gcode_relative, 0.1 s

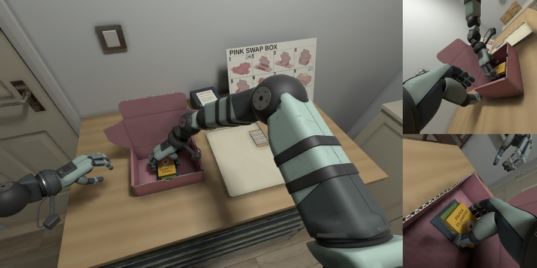R 523 9 39, 0 1 -100, 0 100 1, 68, tips 13 -1 104, 18 80 105, 3 80 105, -11 80 102. L 479 179 138, 28 -41 -87, -51 71 -49, 28, tips 12 -19 105, 18 -60 105, 3 -60 105, -10 -60 102. Base. Head -14 49. Camera 131 -17 637, 64 -16 -75, -25 -97 0

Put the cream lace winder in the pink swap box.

T1 G91 G1 X0.1 Y0.0 Z1.5 A0.0 B0.0 C0.0 S68.1
T2 G91 G1 X0.0 Y0.0 Z0.0 A0.0 B0.0 C0.0 S28.1
